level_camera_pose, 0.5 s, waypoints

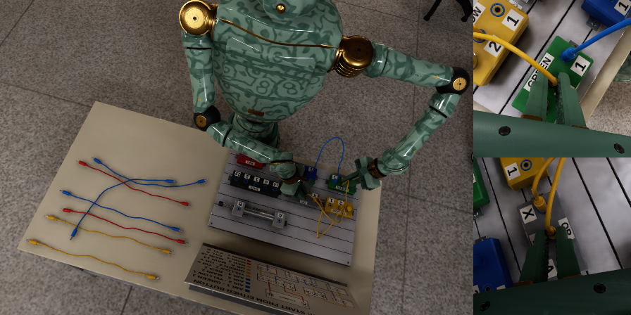R 349 1202 419, 54 81 -24, -43 2 -90, 10. L 515 1203 472, -49 87 -6, -11 1 99, 10. Base. Camera 2083, 8 90 42, 100 -9 0
R587800355554581476457502410010 L629801368451587494489501599010 B500500500

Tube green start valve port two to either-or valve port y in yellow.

R587801355554581476457501410023 L629801368451587494489501599023
